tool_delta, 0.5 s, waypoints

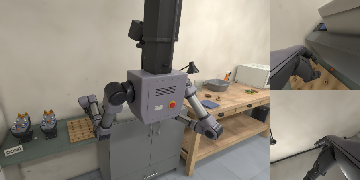R 389 428 1221, 64 -68 36, -74 -41 54, 96, tips 15 -12 123, 26 105 124, 5 106 125, -16 106 122, -40 102 103. L -359 694 1185, 4 100 -1, 5 -1 -100, 10, tips 15 -29 124, 22 -64 125, 5 -43 74, -11 -40 66, -27 -38 60. Base. Camera 813, 1 34 94, 100 -3 0

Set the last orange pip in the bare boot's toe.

R500500500500500500500 L524491576501495506499t500500500i499500500m500500500r500500500l500500500 B500500500
